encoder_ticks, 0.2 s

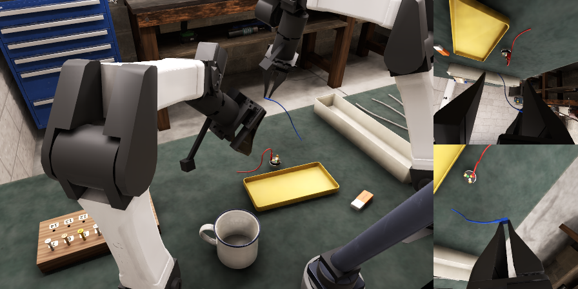R joints 22 26 61 80 85 64, 420 -93 975, 16 16 -97, 63 74 23, 8. L joints 38 -3 113 34 65 -32, 316 35 925, 15 -66 -73, 98 21 2, 59. Camera -207 270 1365, 75 -26 -61, -36 -93 -4
2303,2348,2739,2964,3014,2773,8,2479,2011,3339,2435,2783,1682,59

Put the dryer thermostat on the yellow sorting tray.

2215,2323,2792,2980,2856,2727,0,2538,2110,3273,2377,2816,1726,59
